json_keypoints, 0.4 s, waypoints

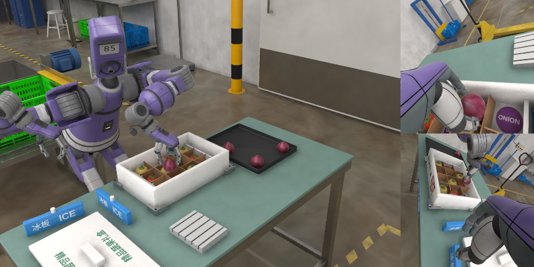R 359 -390 233, 0 0 -100, 62 78 0, 32, tips 15 23 124, 21 70 126, 4 70 126, -13 70 122. L 556 -50 126, 4 -1 -100, -76 -65 -3, 26, tips 14 -18 124, 15 -74 125, 6 -45 63, -10 -44 55. Base. Camera 1586 -831 905, -66 60 -46, 69 72 -4
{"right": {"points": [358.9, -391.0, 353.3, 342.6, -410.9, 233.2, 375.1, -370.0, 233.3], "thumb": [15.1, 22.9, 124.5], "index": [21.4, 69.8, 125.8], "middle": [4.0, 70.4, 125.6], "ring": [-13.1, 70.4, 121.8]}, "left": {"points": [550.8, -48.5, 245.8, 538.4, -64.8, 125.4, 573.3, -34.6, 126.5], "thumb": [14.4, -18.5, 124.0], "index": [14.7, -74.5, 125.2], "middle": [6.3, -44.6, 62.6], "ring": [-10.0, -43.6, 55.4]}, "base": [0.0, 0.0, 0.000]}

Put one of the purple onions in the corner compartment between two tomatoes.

{"right": {"points": [358.9, -391.5, 352.8, 342.6, -411.3, 232.7, 375.2, -370.3, 232.9], "thumb": [15.3, 22.9, 124.5], "index": [21.3, 69.8, 125.8], "middle": [4.0, 70.5, 125.6], "ring": [-13.1, 70.5, 121.8]}, "left": {"points": [563.6, -91.5, 232.7, 560.2, -104.4, 112.5, 579.4, -80.3, 113.3], "thumb": [15.9, -30.1, 122.1], "index": [16.2, -62.7, 123.3], "middle": [6.3, -44.6, 62.5], "ring": [-10.0, -43.6, 55.3]}, "base": [0.2, -0.2, 0.000]}
